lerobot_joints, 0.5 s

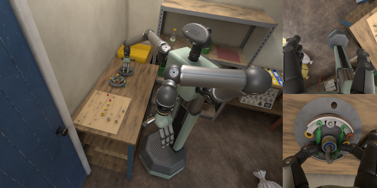R joints 84 108 -126 64 -51 21 -5, 105 -791 67, 4 3 -100, 53 85 4, 37, tips 0 -29 129, 23 92 138, 0 26 130, -23 84 142. L joints 155 32 -138 100 -78 49 -129, 493 265 508, 0 0 -100, 0 -100 0, 126, tips 0 76 145, 23 -74 147, 0 -74 147, -23 -74 147. Torso joints 845. Base. Camera 809 546 1135, -42 -58 -70, -85 52 8
{"right_j1.pos": 84.3, "right_j2.pos": 107.9, "right_j3.pos": -126.3, "right_j4.pos": 64.5, "right_j5.pos": -50.9, "right_j6.pos": 20.6, "right_j7.pos": -5.1, "right_grip.pos": 30, "right_thumb_x.pos": 0.0, "right_thumb_y.pos": -29.0, "right_thumb_z.pos": 128.9, "right_index_x.pos": 23.0, "right_index_y.pos": 91.6, "right_index_z.pos": 138.2, "right_middle_x.pos": 0.0, "right_middle_y.pos": 26.1, "right_middle_z.pos": 130.3, "right_ring_x.pos": -23.0, "right_ring_y.pos": 84.4, "right_ring_z.pos": 141.7, "left_j1.pos": 154.8, "left_j2.pos": 31.7, "left_j3.pos": -138.0, "left_j4.pos": 100.5, "left_j5.pos": -77.8, "left_j6.pos": 49.3, "left_j7.pos": -129.3, "left_grip.pos": 100, "left_thumb_x.pos": 0.0, "left_thumb_y.pos": 75.7, "left_thumb_z.pos": 144.9, "left_index_x.pos": 23.0, "left_index_y.pos": -74.0, "left_index_z.pos": 146.6, "left_middle_x.pos": 0.0, "left_middle_y.pos": -74.0, "left_middle_z.pos": 146.6, "left_ring_x.pos": -23.0, "left_ring_y.pos": -74.0, "left_ring_z.pos": 146.6, "t1.pos": 844.8, "forward.pos": 0.0, "left.pos": 0.0, "turn_left.pos": 0.0}

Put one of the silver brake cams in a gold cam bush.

{"right_j1.pos": 84.3, "right_j2.pos": 107.9, "right_j3.pos": -126.3, "right_j4.pos": 64.5, "right_j5.pos": -50.9, "right_j6.pos": 20.6, "right_j7.pos": -5.1, "right_grip.pos": 30, "right_thumb_x.pos": 0.0, "right_thumb_y.pos": -29.1, "right_thumb_z.pos": 128.9, "right_index_x.pos": 23.0, "right_index_y.pos": 101.4, "right_index_z.pos": 129.8, "right_middle_x.pos": 0.0, "right_middle_y.pos": 27.1, "right_middle_z.pos": 130.3, "right_ring_x.pos": -23.0, "right_ring_y.pos": 101.9, "right_ring_z.pos": 129.7, "left_j1.pos": 154.8, "left_j2.pos": 31.7, "left_j3.pos": -138.0, "left_j4.pos": 100.5, "left_j5.pos": -77.8, "left_j6.pos": 49.3, "left_j7.pos": -129.3, "left_grip.pos": 100, "left_thumb_x.pos": 0.0, "left_thumb_y.pos": 75.7, "left_thumb_z.pos": 144.9, "left_index_x.pos": 23.0, "left_index_y.pos": -74.0, "left_index_z.pos": 146.6, "left_middle_x.pos": 0.0, "left_middle_y.pos": -74.0, "left_middle_z.pos": 146.6, "left_ring_x.pos": -23.0, "left_ring_y.pos": -74.0, "left_ring_z.pos": 146.6, "t1.pos": 844.7, "forward.pos": 0.0, "left.pos": 0.0, "turn_left.pos": 0.0}
